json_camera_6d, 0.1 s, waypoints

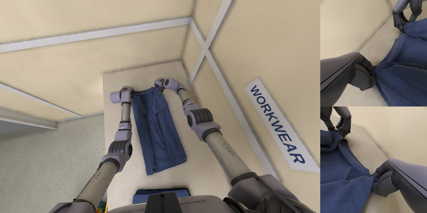R -13 -153 900, -4 32 95, -63 -75 23, 0, tips 14 50 120, 22 60 126, 5 59 126, -11 52 122, -29 53 110. L -231 -92 877, 1 31 95, -16 94 -31, 0, tips 15 -47 121, 22 -61 126, 5 -61 126, -11 -53 122, -29 -53 109. Base. Camera 802, 0 -36 -93
{"right": {"position": [-0.013, -0.153, 0.900], "rotation": [-0.779, 0.584, -0.229, -0.626, -0.745, 0.229], "gripper": 0.000, "thumb": [0.014, 0.050, 0.120], "index": [0.022, 0.060, 0.126], "middle": [0.005, 0.059, 0.126], "ring": [-0.011, 0.052, 0.122], "little": [-0.029, 0.053, 0.110]}, "left": {"position": [-0.231, -0.092, 0.877], "rotation": [0.987, 0.149, -0.056, -0.159, 0.939, -0.306], "gripper": 0.000, "thumb": [0.015, -0.047, 0.121], "index": [0.022, -0.061, 0.126], "middle": [0.005, -0.061, 0.126], "ring": [-0.011, -0.053, 0.122], "little": [-0.029, -0.053, 0.109]}, "base": [0.000, 0.000, 0.000]}

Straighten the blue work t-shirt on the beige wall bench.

{"right": {"position": [-0.012, -0.151, 0.903], "rotation": [-0.779, 0.583, -0.231, -0.626, -0.745, 0.232], "gripper": 0.000, "thumb": [0.020, 0.078, 0.102], "index": [0.020, 0.034, 0.114], "middle": [0.005, 0.046, 0.119], "ring": [-0.011, 0.052, 0.122], "little": [-0.030, 0.053, 0.110]}, "left": {"position": [-0.231, -0.091, 0.879], "rotation": [0.987, 0.149, -0.056, -0.159, 0.938, -0.308], "gripper": 0.000, "thumb": [0.020, -0.079, 0.101], "index": [0.020, -0.035, 0.114], "middle": [0.005, -0.046, 0.119], "ring": [-0.011, -0.053, 0.122], "little": [-0.030, -0.054, 0.109]}, "base": [0.000, 0.000, 0.000]}
